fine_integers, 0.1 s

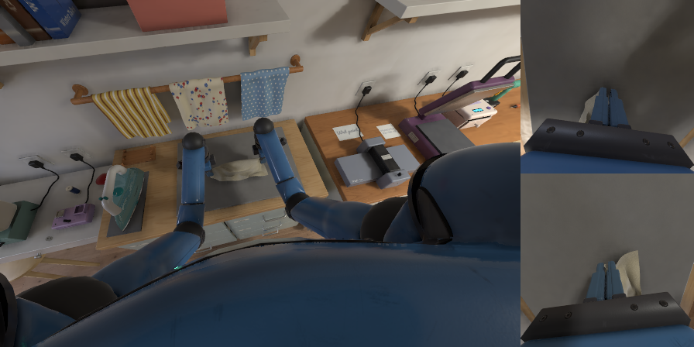R 545 -134 912, 0 0 -100, -100 -5 0, 7. L 532 126 912, 0 0 -100, 100 6 0, 6. Base. Camera 94 -15 1629, 46 -11 -88, -23 -97 0
54478,-13366,91187,-22760,21621,-45,653,53168,12588,91178,-21571,-22822,-16,627,0,0,0

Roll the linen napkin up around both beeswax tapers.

54696,-13414,91651,-22757,21606,-25,490,53503,12618,91543,-21564,-22865,-25,425,-17,-2,0
